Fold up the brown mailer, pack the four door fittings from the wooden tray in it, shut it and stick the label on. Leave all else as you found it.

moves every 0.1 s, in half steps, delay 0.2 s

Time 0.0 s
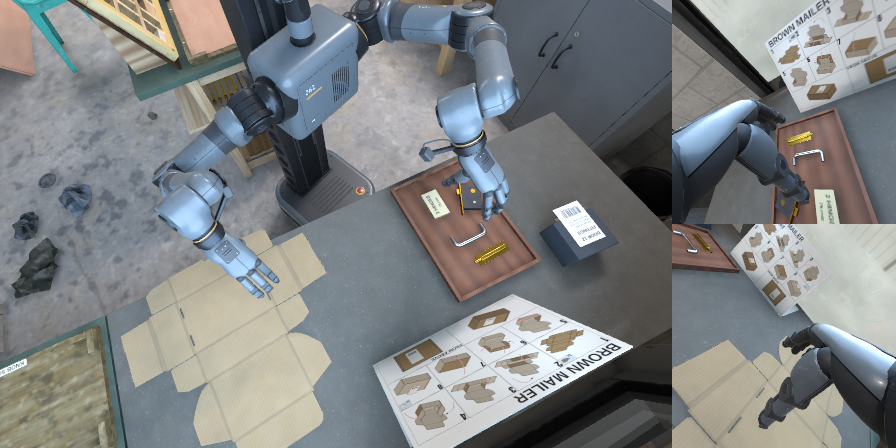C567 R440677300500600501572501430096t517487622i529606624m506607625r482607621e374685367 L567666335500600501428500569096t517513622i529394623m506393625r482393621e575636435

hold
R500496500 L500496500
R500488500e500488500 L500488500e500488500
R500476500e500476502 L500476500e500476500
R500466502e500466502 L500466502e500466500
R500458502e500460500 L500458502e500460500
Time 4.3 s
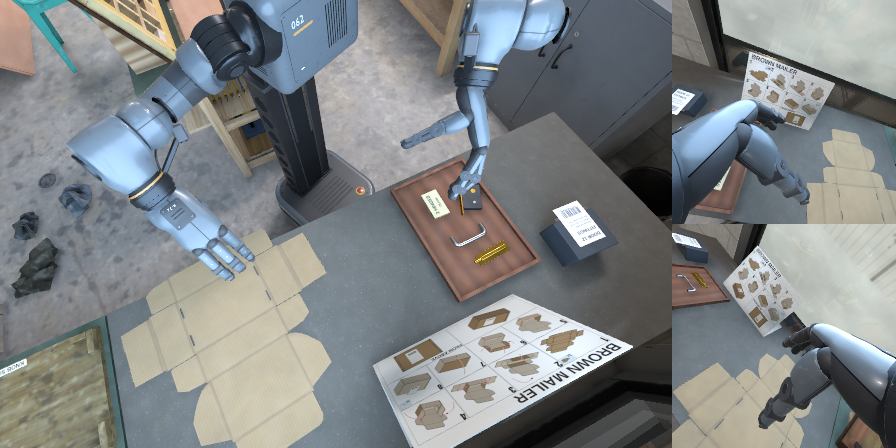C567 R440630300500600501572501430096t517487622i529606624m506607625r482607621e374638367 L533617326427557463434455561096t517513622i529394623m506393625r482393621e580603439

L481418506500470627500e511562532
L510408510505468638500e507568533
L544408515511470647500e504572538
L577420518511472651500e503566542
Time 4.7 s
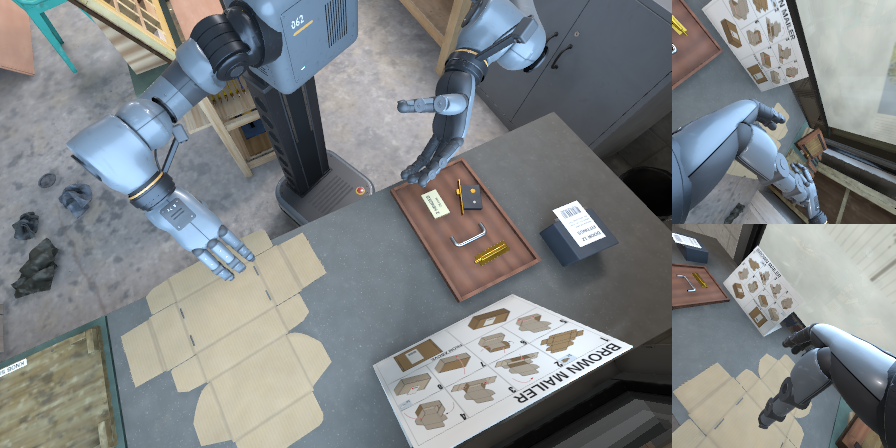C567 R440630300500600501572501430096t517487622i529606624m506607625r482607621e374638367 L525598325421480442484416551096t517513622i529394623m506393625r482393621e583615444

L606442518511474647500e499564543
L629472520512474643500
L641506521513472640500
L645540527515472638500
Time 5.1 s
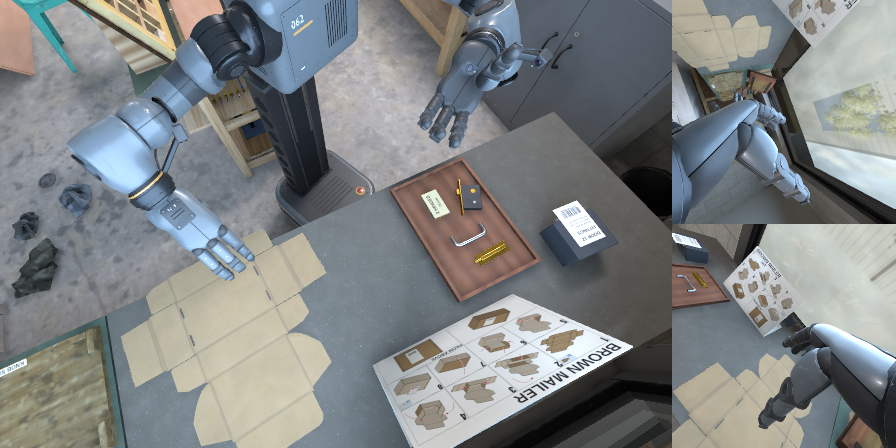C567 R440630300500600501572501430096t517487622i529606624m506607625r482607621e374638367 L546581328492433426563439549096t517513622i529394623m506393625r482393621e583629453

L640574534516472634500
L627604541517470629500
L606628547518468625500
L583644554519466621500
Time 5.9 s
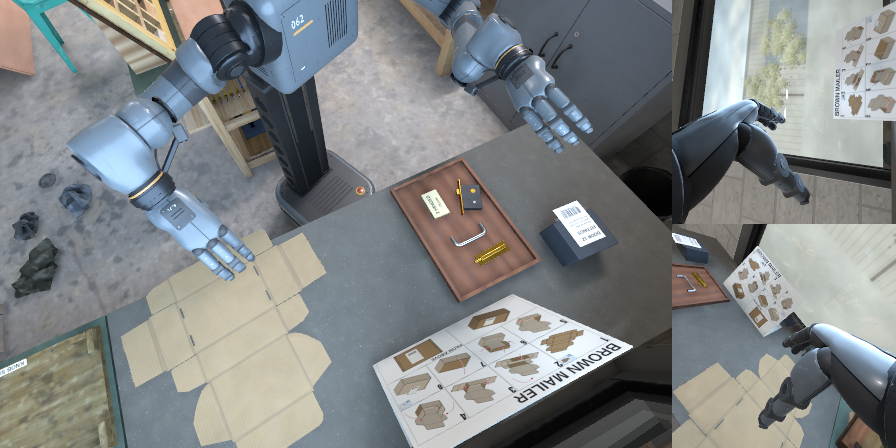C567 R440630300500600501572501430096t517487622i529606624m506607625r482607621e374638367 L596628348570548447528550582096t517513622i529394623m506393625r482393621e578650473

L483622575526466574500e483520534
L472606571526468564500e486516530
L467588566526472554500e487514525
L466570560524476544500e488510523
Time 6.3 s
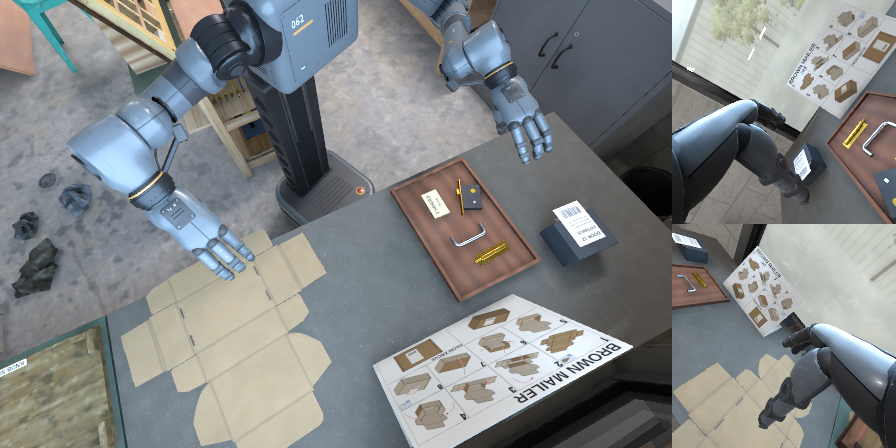C567 R440630300500600501572501430096t517487622i529606624m506607625r482607621e374638367 L593658365536590474477535591096t517513622i529394623m506393625r482393621e573656482

L468558554520480537500e490508519
L473544545518484529500e491506514
L478530533514488519500e494504509
L486518521509494512500
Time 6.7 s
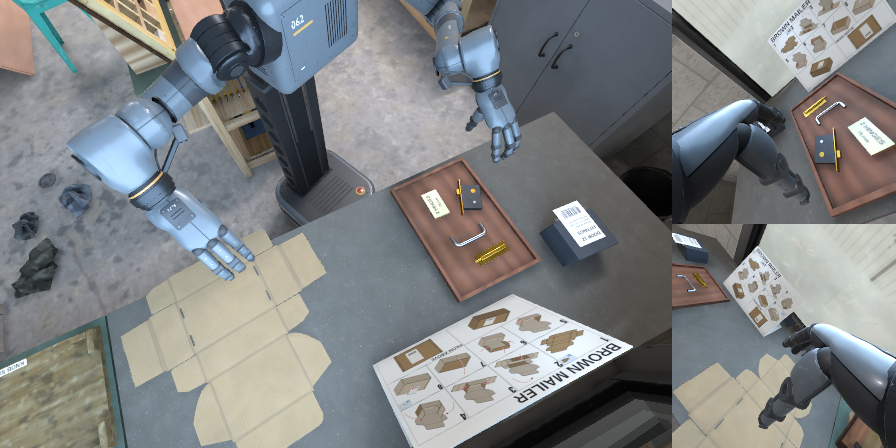C567 R440630300500600501572501430096t517487622i529606624m506607625r482607621e374638367 L585674378508599494453509588096t517513622i529394623m506393625r482393621e570658487

L494510509506498507500
L498502502
hold
hold
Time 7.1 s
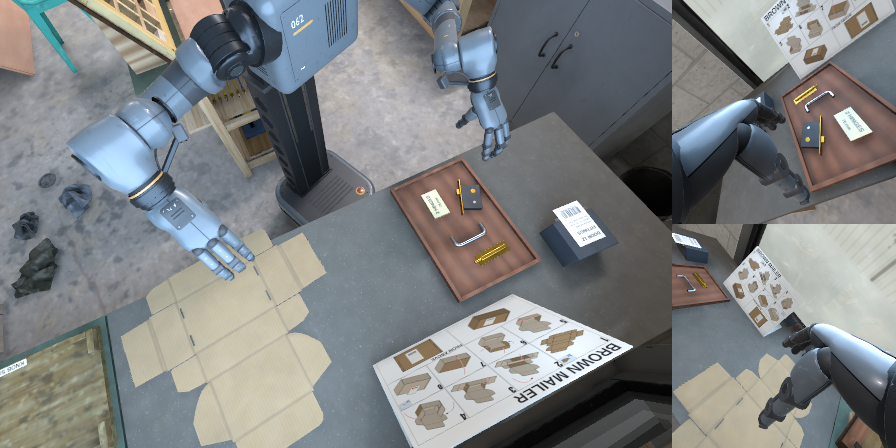C567 R440630300500600501572501430096t517487622i529606624m506607625r482607621e374638367 L582677383500600500449500586096t517513622i529394623m506393625r482393621e569659489

R500500500
R504504499
R509512496502502500500e507510494
R519520492503502497500e510514492
R527530490505502497500e514516489
R537538490505502497500e519522486
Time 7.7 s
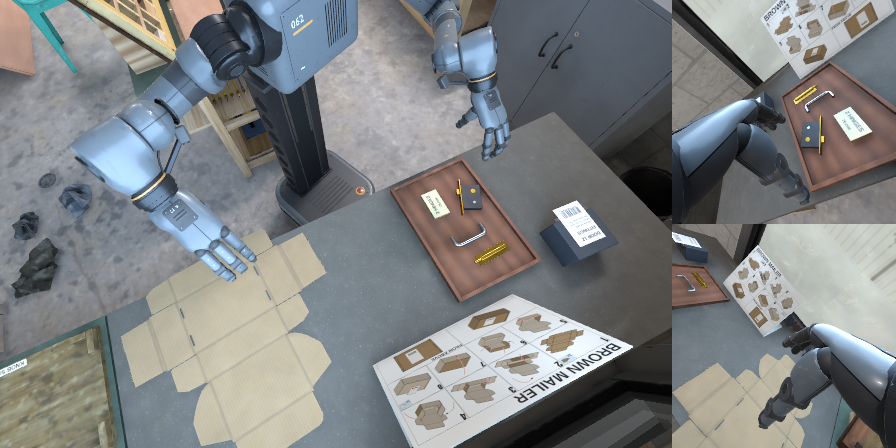C567 R441631300500600501571501430096t517487622i529606624m506607625r482607621e375638367 L582677383500600500449500586096t517513622i529394623m506393625r482393621e569659489

R547546490507502496500e525526482
R557552490507502496500e530530479
R568556494508500498500e534532476
R578558500506500499500e540532475
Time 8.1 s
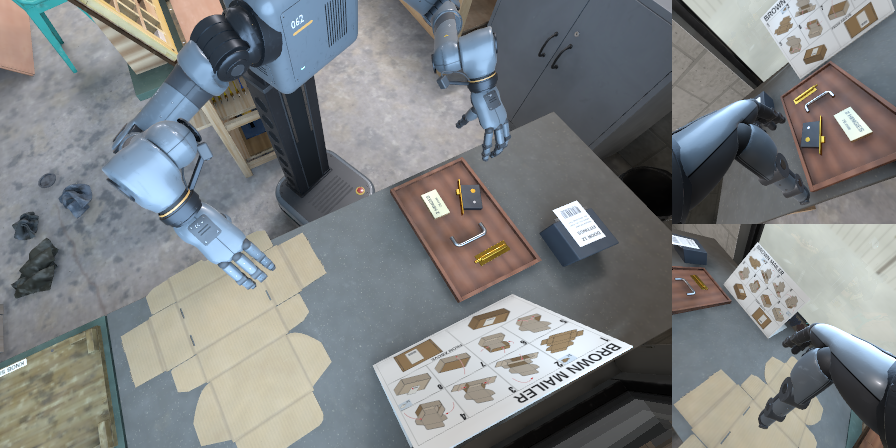C567 R449640297502600506570503429096t517487622i529606623m506607625r482607621e379643364 L582677383500600500449500586096t517513622i529394623m506393625r482393621e569659489

R589558506506498499500e544534474
R599558514505496497500e548532474
R605556521503494497500e552532475
R611552530500492500500e556528474
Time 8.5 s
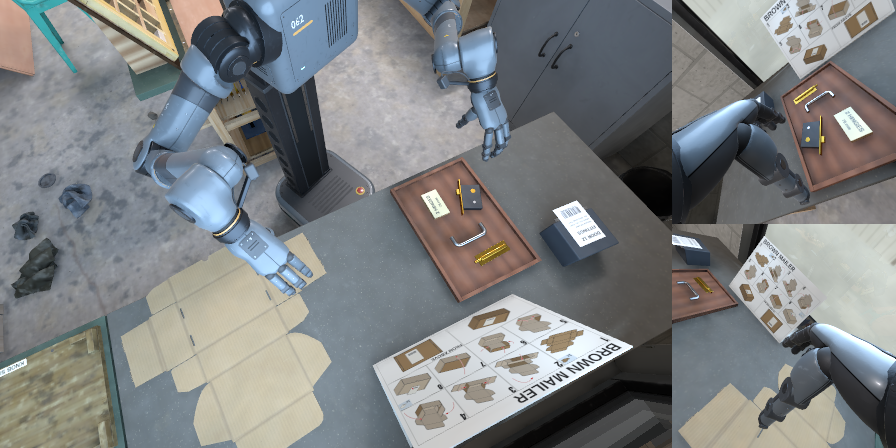C567 R466653297503599512570507429096t517487622i529606623m506607625r482607621e388650358 L582677383500600500449500586096t517513622i529394623m506393625r482393621e569659489

R612548538498492500500e558524473
R612542546498490500500e558522475
R610536555496488499500e558518475
R605532560494486499500
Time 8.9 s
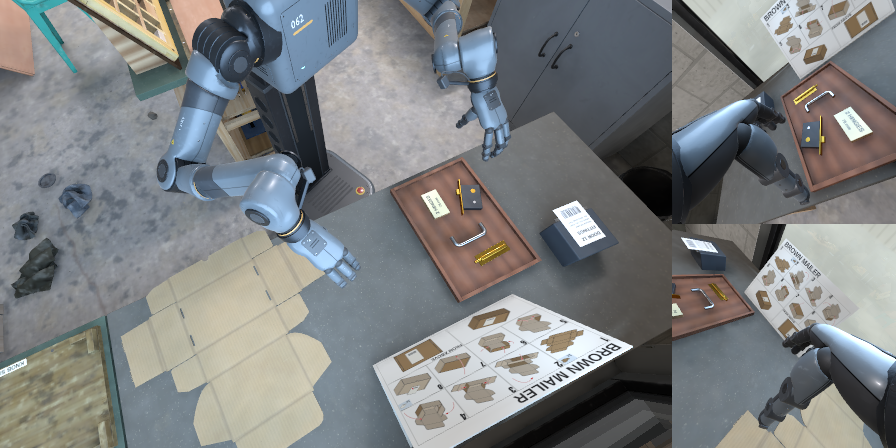C567 R490665303502599514574508433096t517487622i529606623m506607625r482607621e400656352 L582677383500600500449500586096t517513622i529394623m506393625r482393621e569659489

R597526561492486500500
R587522561491486498500
R574518562491486498500e544504487
R563514558493488497500e538498486
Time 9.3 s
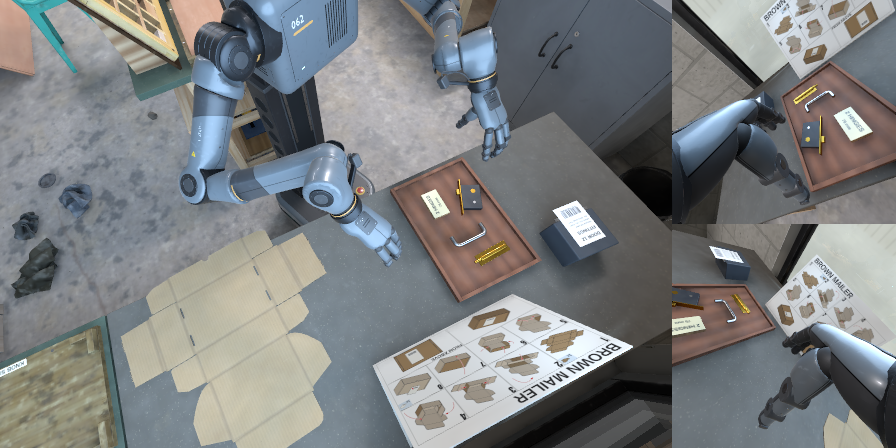C567 R513672315500600509580506440096t517487622i529606623m506607625r482607621e413659346 L582677383500600500449500586096t517513622i529394623m506393625r482393621e569659489

R552512550494490499500e532498487
R540510543494490499500e529500492
R530506535496492499500e519500494
R521504524496494499500e513498495
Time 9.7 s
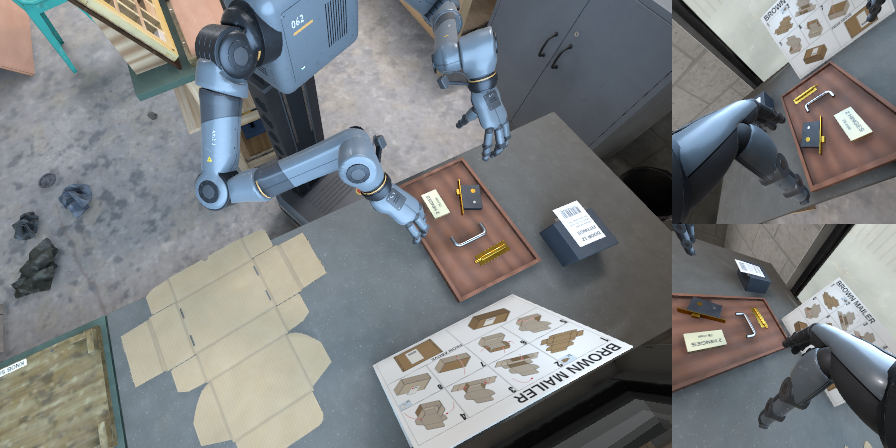C567 R528676327499600503585502447096t517487622i529606623m506607625r482607621e423659343 L582677383500600500449500586096t517513622i529394623m506393625r482393621e569659489

R511502512
hold
hold
R500500500
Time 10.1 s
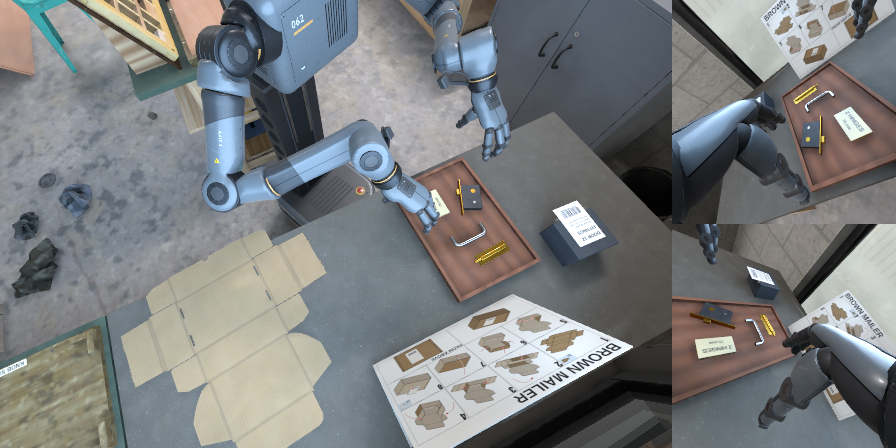C567 R533677332500600500587500451096t517487622i529606623m506607625r482607621e426659342 L582677383500600500449500586096t517513622i529394623m506393625r482393621e569659489

Re505516513
R500498500e515540534
Re525554550
R500498500e530556557
Re535550558
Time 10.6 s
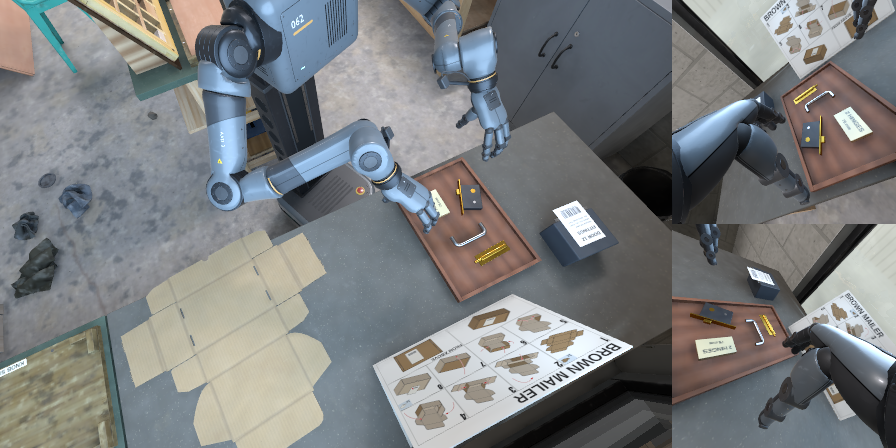C567 R533677332500600500587500451096t517487622i529606623m506607625r482607621e428663345 L582677383500600500449500586096t517513622i529394623m506393625r482393621e569659489

R502498498498500500500e537544560
Re540538561
Re542534563
R500498498500502500500e542530563
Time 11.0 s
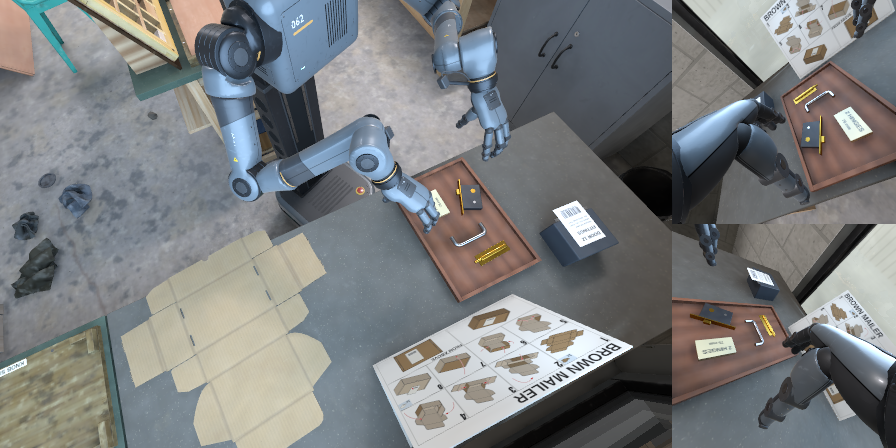C567 R533677332500600500588500452096t517487622i529606623m506607625r482607621e436674358 L582677383500600500449500586096t517513622i529394623m506393625r482393621e569659489

Re533520548
R500500500
R500500500498500500500
hold
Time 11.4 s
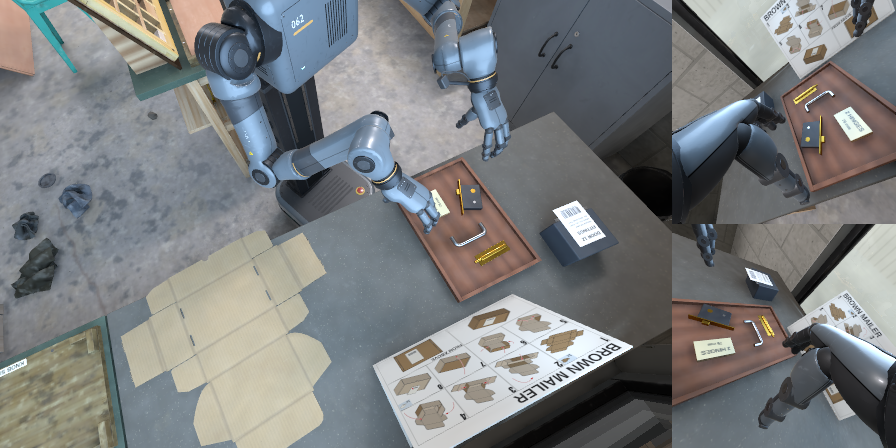C567 R533677332500600501587500451096t517487622i529606623m506607625r482607621e444680371 L582677383500600500449500586096t517513622i529394623m506393625r482393621e569659489

hold
hold
B500500498
B500500493
B500500486
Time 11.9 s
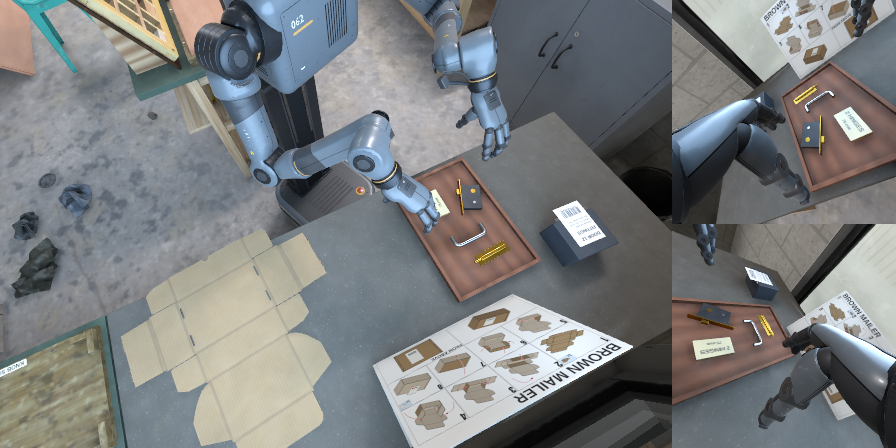C567 R533677332500600500587500451096t517487622i529606623m506607625r482607621e444680371 L582677383500600500449500586096t517513622i529394623m506393625r482393621e569659489

B499500479
R498500498 B499500472
L498498498 B499500466
B499500460
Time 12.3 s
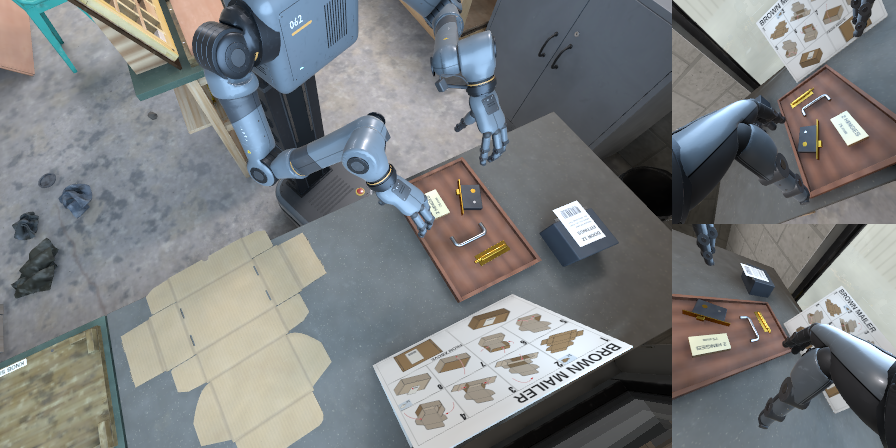C567 R529677330500600500585500448096t517487622i529606623m506607625r482607621e442680372 L579677378500600500452500588096t517513622i529394623m506393625r482393621e571659485

R498500498 B499500455
B499500450
B499500445
L498500498 B499500440
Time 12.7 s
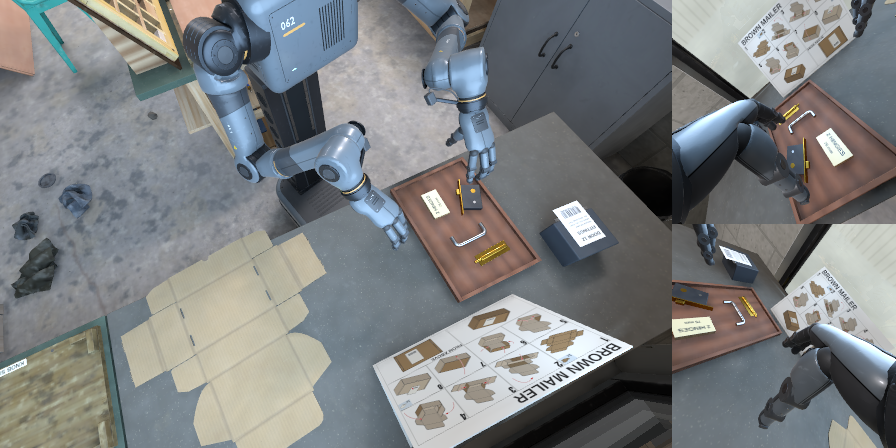C567 R513677323500600500579500438096t517487622i529606623m506607625r482607621e432680375 L569677365500600500463500593096t517513622i529394623m506393625r482393621e574659472

B499500435
B498500431
R498500500 B498500427
B498500424
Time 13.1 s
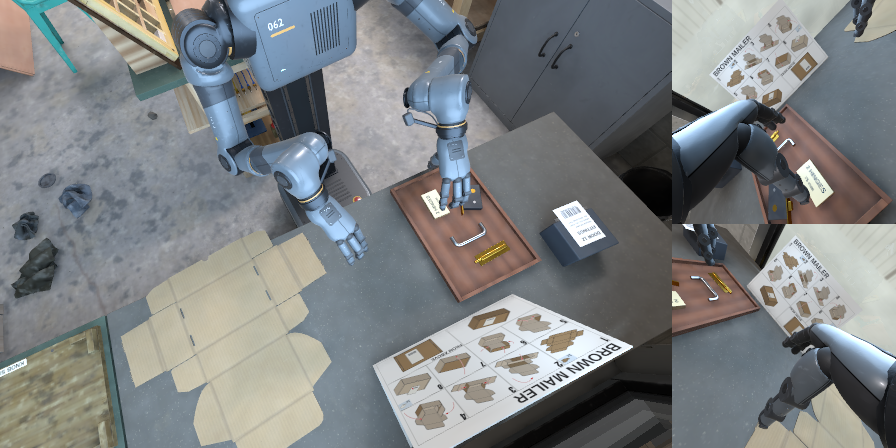C567 R489677316500600500566500425096t517487622i529606623m506607625r482607621e418680382 L552677347500600500481500598096t517513622i529394623m506393625r482393621e576659452

B499500421
B499500419
B498500417
B498500416
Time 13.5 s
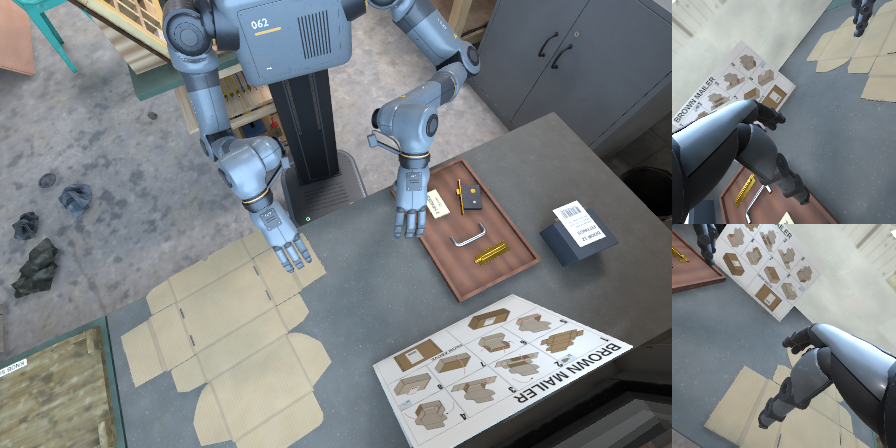C567 R457677314500600500547500412096t517487622i529606623m506607625r482607621e404680395 L525677330500600500504500600096t517513622i529394623m506393625r482393621e572659426

B498500416
B498500416
B498500417
L500500500 B498500418
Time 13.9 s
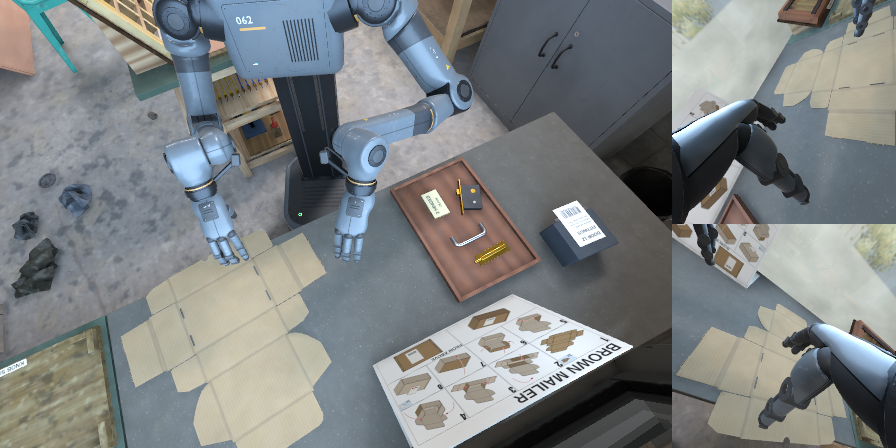C567 R422677321500600500523500403096t517487622i529606623m506607625r482607621e391680412 L492677319500600500529500596096t517513622i529394623m506393625r482393621e562659400

B498500419
B498500421
B498500424
B498500428
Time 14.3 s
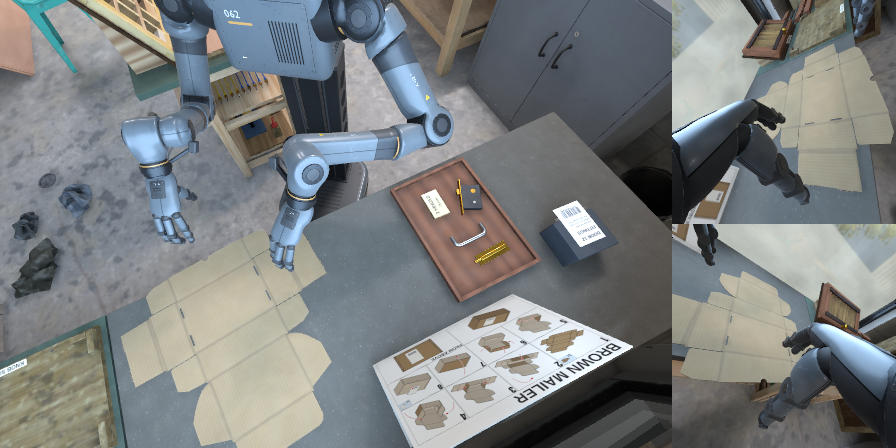C567 R391677336500600500498500400096t517487622i529606623m506607625r482607621e383680432 L458677316500600500552500585096t517513622i529394623m506393625r482393621e546659377

B499500432
B499500436
B499500440
L502500500 B498500445
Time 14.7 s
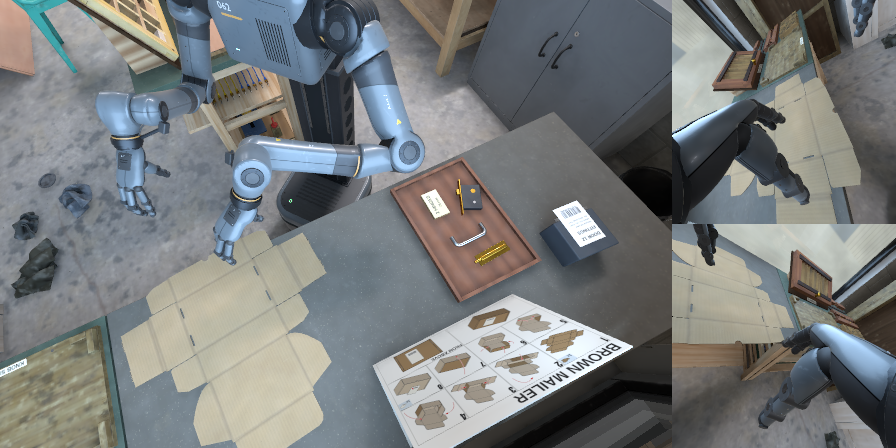C567 R366677355500600500476500403096t517487622i529606623m506607625r482607621e381680451 L427677321500600500570500572096t517513622i529394623m506393625r482393621e527659361

B499500451
B499500457
R502500498 B499500462
B499500468
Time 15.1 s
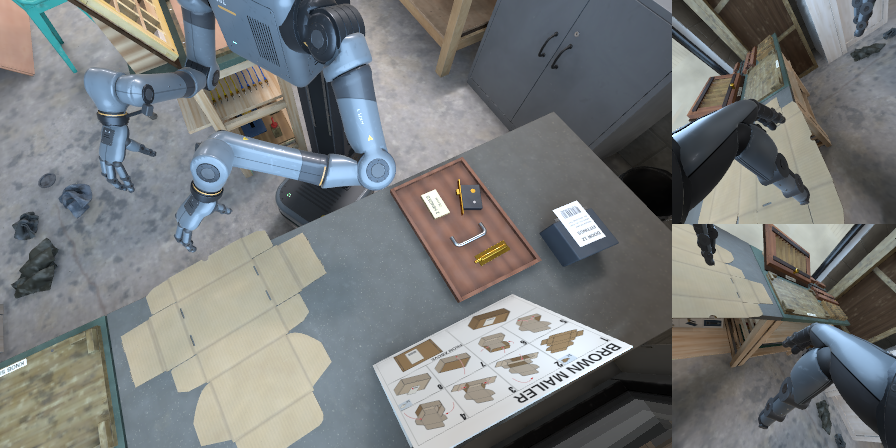C567 R351677373500600500460500409096t517487622i529606623m506607625r482607621e382680465 L406677329500600500581500559096t517513622i529394623m506393625r482393621e510659351

L502500500 B499500474
B500500481
B500500488
R502500498 L502500498 B500500495
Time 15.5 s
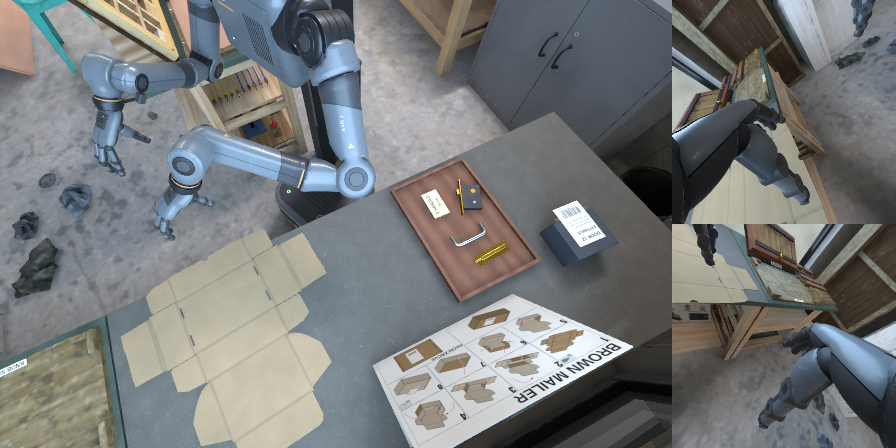C567 R344677385500600500450500413096t517487622i529606623m506607625r482607621e384680473 L393677336500600500587500550096t517513622i529394623m506393625r482393621e500659347

B504500500
B516500503
B530500506
B543500508
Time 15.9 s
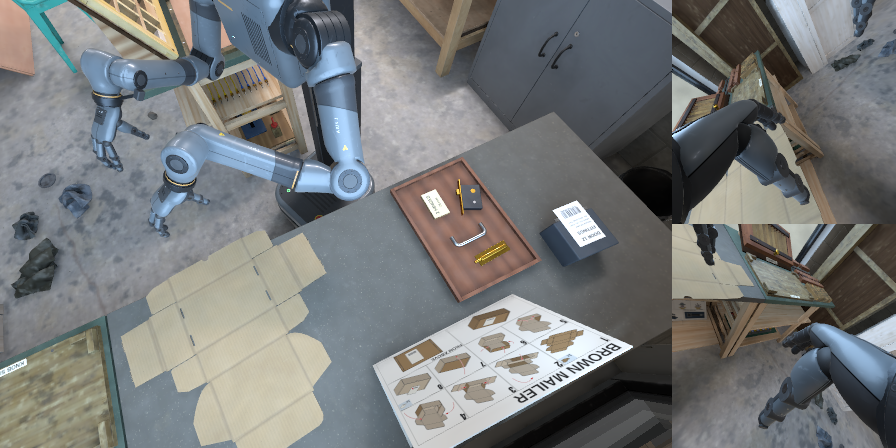C567 R342677388500600500448500414096t517487622i529606623m506607625r482607621e384680475 L391677337500600500588500548096t517513622i529394623m506393625r482393621e497659346

B552501510
B557501511
B559501510
B558501508
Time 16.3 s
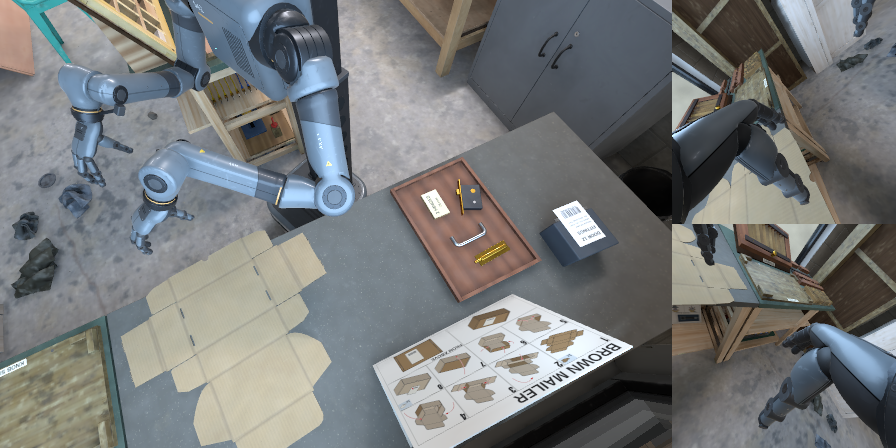C567 R331677373500600500450500413096t517487622i529606623m506607625r482607621e371680461 L380677323500600500587500550096t517513622i529394623m506393625r482393621e487659334

B552501507
B542500505
B531500503
B517500503
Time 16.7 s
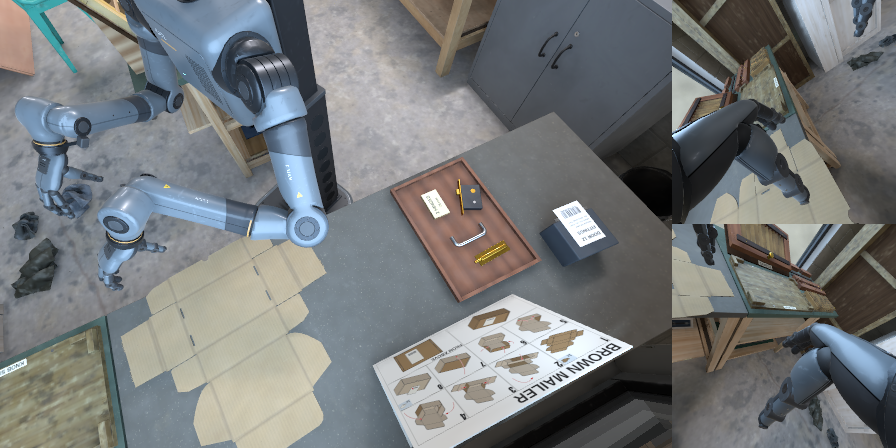C567 R315677351500600500453500412096t517487622i529606623m506607625r482607621e353680440 L366677303500600500585499552096t517513622i529394623m506393625r482393621e473659317

B505500504
B499500508
B498500517
B497500527
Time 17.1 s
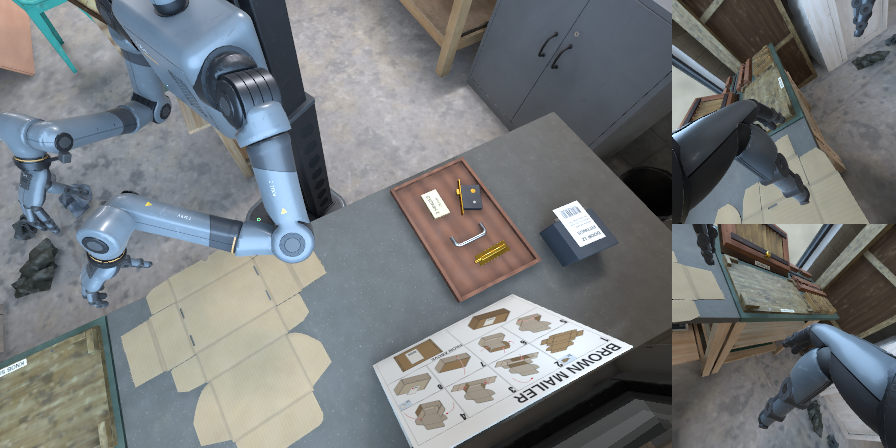C567 R309678343500600500454501411096t517487622i529606623m506607625r482607621e346680433 L361678296501600500585499553096t517513622i529394623m506393625r482393621e467659311

R501502494 L501502496500498500500 B496500536
B496500545
L504498501 B496500552
B495500558
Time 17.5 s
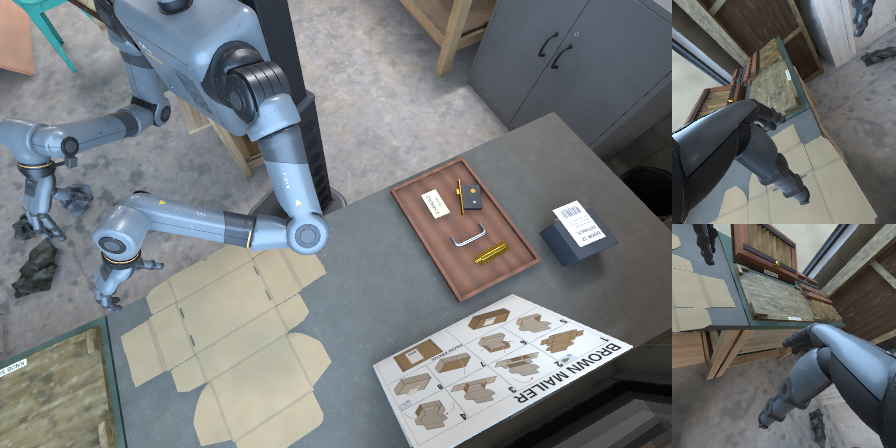C567 R316677336500600500460500408096t517487622i529606623m506607625r482607621e346680428 L371677292500600500580500560096t517513622i529394623m506393625r482393621e476659316

B494500564
B493500570
R502498500 L502500500 B493500575
B493500578
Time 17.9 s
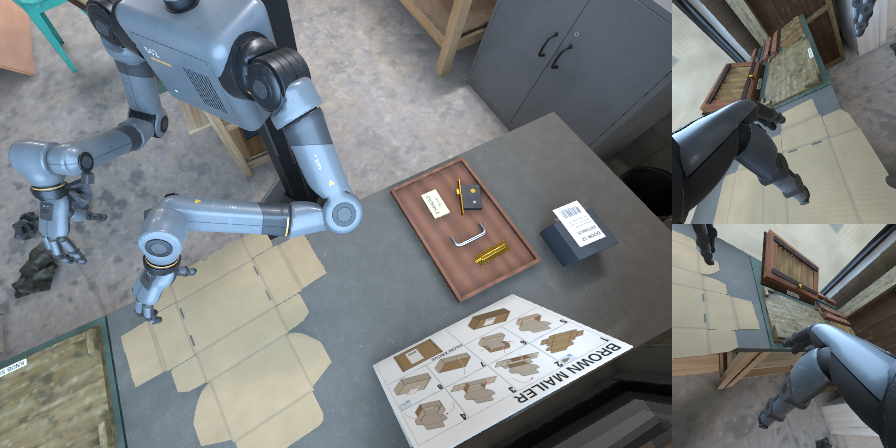C567 R334677320500600500477500403096t517487622i529606623m506607625r482607621e347680416 L396677287500600500568500573096t517513622i529394623m506393625r482393621e495659328

B493500581
B492500581
B492500581
L500498502 B492500580
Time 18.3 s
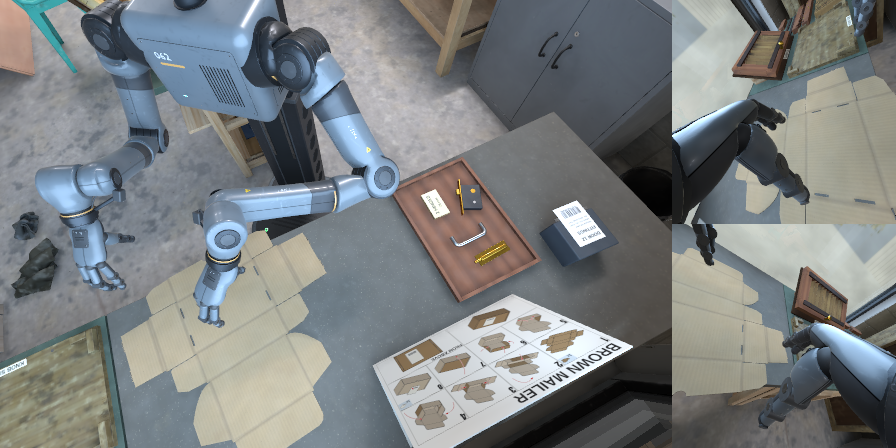C567 R361677304500600500500500400096t517487622i529606623m506607625r482607621e352680400 L429677286500600500550500587096t517513622i529394623m506393625r482393621e516659349

B493500578
B493500574
B494500569
L498500500 B494500563
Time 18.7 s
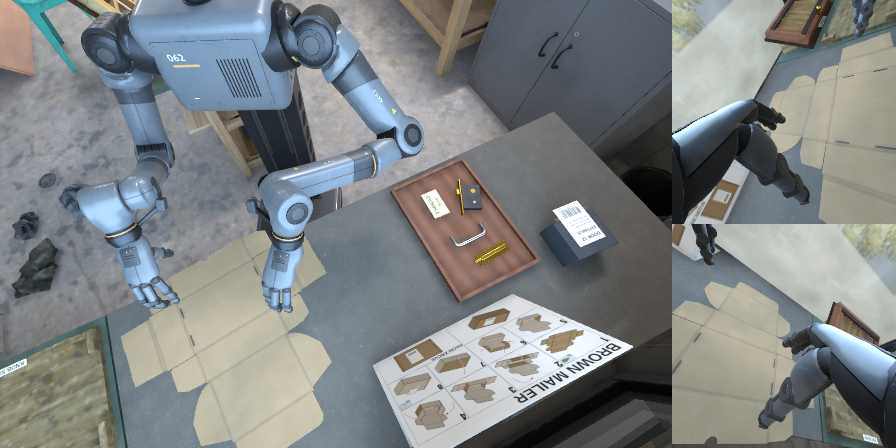C567 R393677294500600500524500403096t517487622i529606623m506607625r482607621e360680385 L463677293500600500527500596096t517513622i529394623m506393625r482393621e531659375

R498500500 B494500556
B495500549
B496500541
L498500498 B497500532
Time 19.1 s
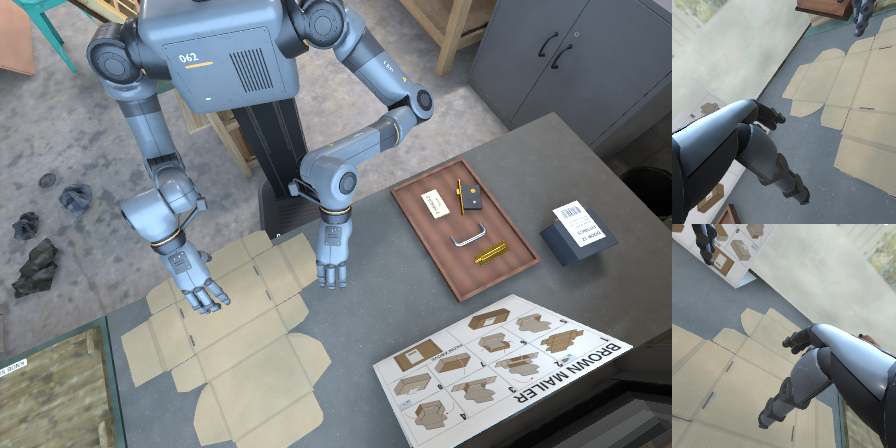C567 R419677292500600500543500410096t517487622i529606623m506607625r482607621e369680375 L488677305500600500508500600096t517513622i529394623m506393625r482393621e539659399

R498502498 B498500523
R496500499 L498500498 B498500514
L498500498
hold
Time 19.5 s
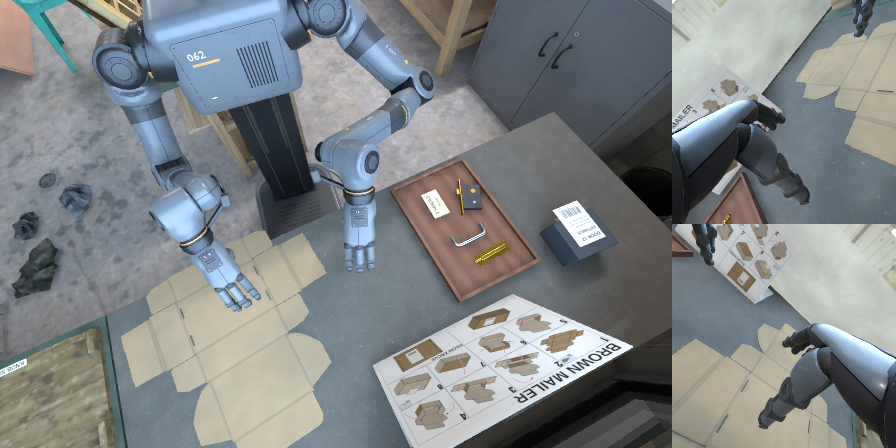C567 R433677293500600500552500415096t517487622i529606623m506607625r482607621e375680370 L500677313500600500497500600096t517513622i529394623m506393625r482393621e541659412

R498500500
hold
L500500500
hold
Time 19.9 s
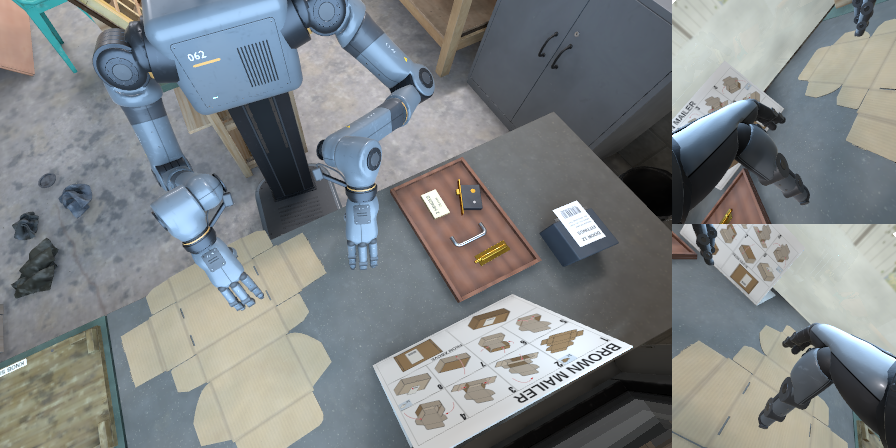C567 R434677293500600500553500415096t517487622i529606623m506607625r482607621e375680370 L501677314500600500496500600096t517513622i529394623m506393625r482393621e541659413

hold
R467512478t500503501i500497501m500497500r500497500 L473512506498496500500t500497501i500503501m500503500r500503500
R435526454502500502500t500508502i499492501m500491500r501491500 L445524510496492499500t500492502i499508501m500509500r501509500
R421530447505498503500t500511502i499489501m500488500r501488500 L433528510496490499500t500489501i499511501m500512500r501512500
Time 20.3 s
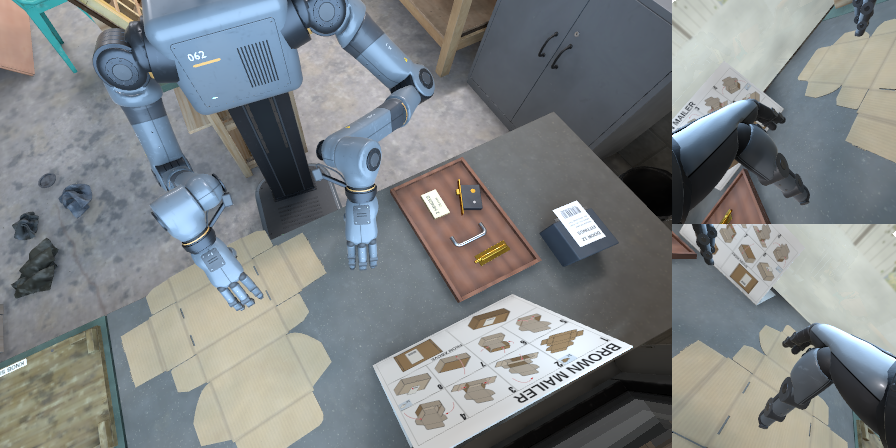C567 R433677293500600500553500415096t517487622i529606623m506607625r482607621e375680370 L500677314500600500496500600096t517513622i529394623m506393625r482393621e541659413

R421530445t500511501i499488500m500488500r501489500 L433528510494490499500t500489501i499512500m500512500r501512500
R425530446502500502500t500512500i499489500m500488500r501488500 L435528512494490499500t500488500i499511500m500512500r501512500
R426528450503500503500t500510499i500495500m500490500r501490500 L437528511496490499500i499506500m500506500r501506500
R426526448t500504500i500495500m500495500r500495500 L437528511496490499500t500490501i500505501r501506500
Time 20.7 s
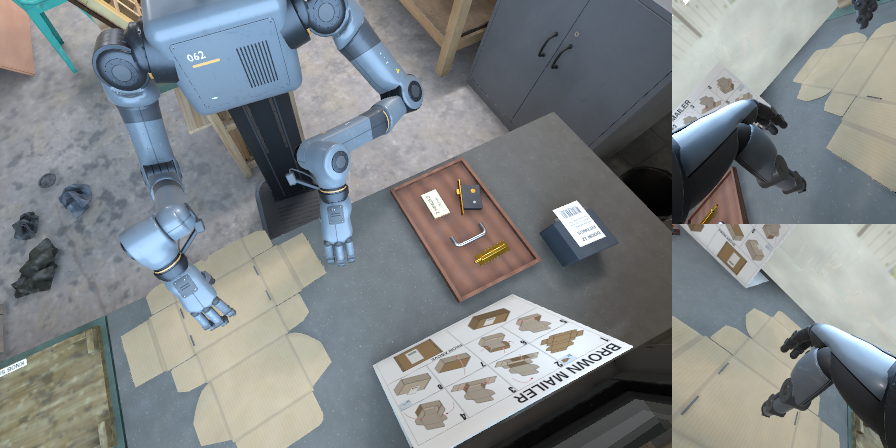C567 R416684281499600503553503416077t517499624i528593625m506594625r483594621e368679369 L486684316501600496488504599078t517501624i528407625m506406625r483407621e535665411

R423530447502500502500t500504500i500496500m500497500r500497500 L435528512496490499500t500499500i500502500m500502500r500502500
R424530449502498502500t500508500i500494500m500498500 L435528512496490499500t500498500m500501500r500503500
R424528449503498503500t500501500i500498500 L435528512494492499500t501484499i499509500m500506500
R426528448t500506500i500495500m500497500 L435528512494492499500t500501500i500501500m500502500
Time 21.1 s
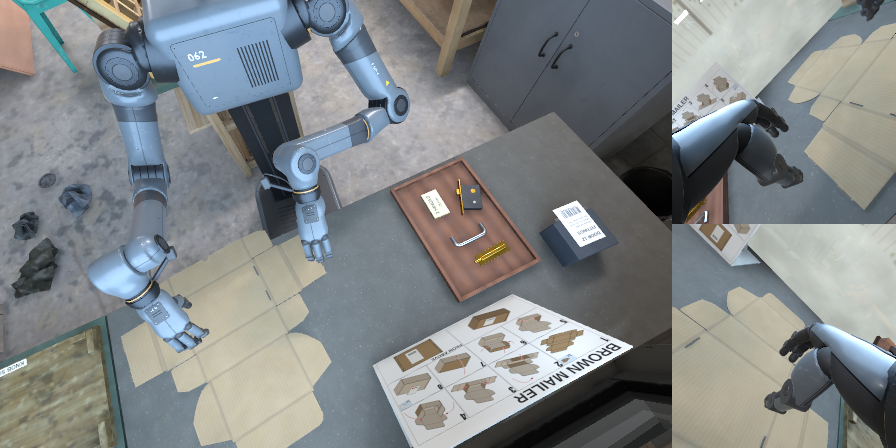C567 R399690270497600505554506416063t517507624i527586625m506586625r484586621e362676366 L471690319502600493481508598064t517492624i527413625m506411625r484413621e527671409

R426528448501500504500t500498500i500501500m500499500 L437530511496490499500t500496500i500504500m500503500e458516484
R424528449501500504500 L437528511496490499500t499507500i500497500e458514484
R423528447502500502500m500501500 L435528510496490499500e454514487
R424528449502500502500 L435528512496490501500e451514490
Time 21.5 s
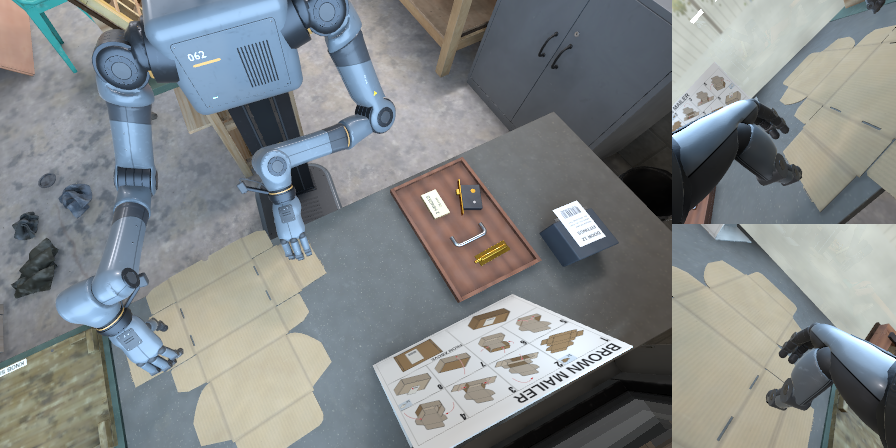C567 R382697259495600507555508417056t517511624i527583625m506584625r484585621e358671360 L457696321504599488474512596056t517488624i527417625m506415625r484414621e517675406

R431526453501498504500 L441526510496492501500e455512491
R457516472t500499500 L465516507
R486504491 L488504502498498500500m500499500
hold
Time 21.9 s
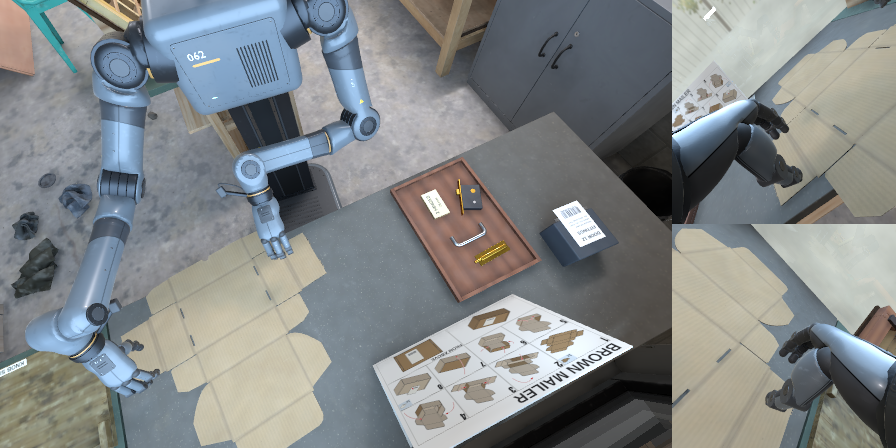C567 R366702248494599509555510417059t517509624i527585625m506585625r484585621e355664351 L444702323505599486467515593059t517491624i527415625m506415625r484414621e507678404

hold
hold
hold
R502500500
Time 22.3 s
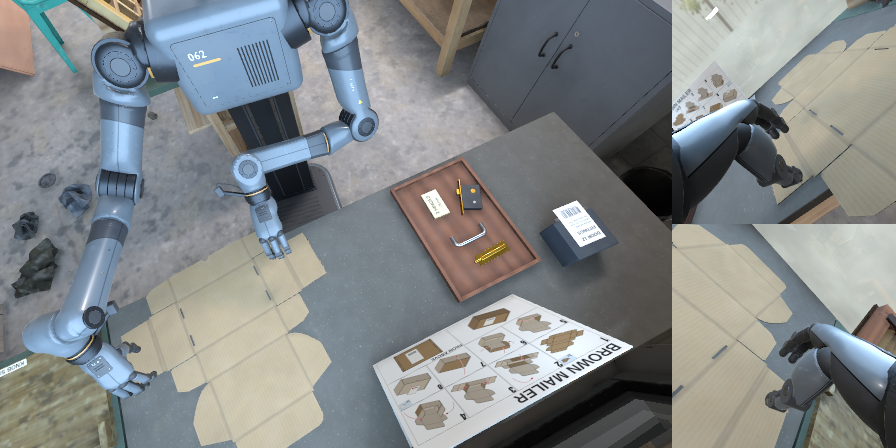C567 R366702248494599508555510417059t517509624i527585625m506585625r484585621e355663350 L444702323505599485467516593060t517491624i527415625m506415625r484414621e506678403

R502500500
hold
hold
hold
